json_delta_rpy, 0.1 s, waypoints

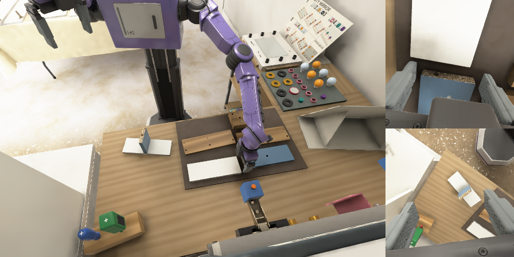R 493 -74 541, -1 -18 -98, -85 51 -8, 94. L 593 478 33, 0 0 -100, -97 -24 0, 93. Base. Camera 953 288 799, -56 -5 -83, -6 100 -2

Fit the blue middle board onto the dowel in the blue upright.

{"right": {"position": {"x": -0.4, "y": -0.3, "z": 0.1}, "rotation": {"roll": 0.0, "pitch": 0.1, "yaw": -0.4}}, "left": {"position": {"x": -0.1, "y": 0.0, "z": -9.0}, "rotation": {"roll": 0.2, "pitch": -0.2, "yaw": -0.7}}}
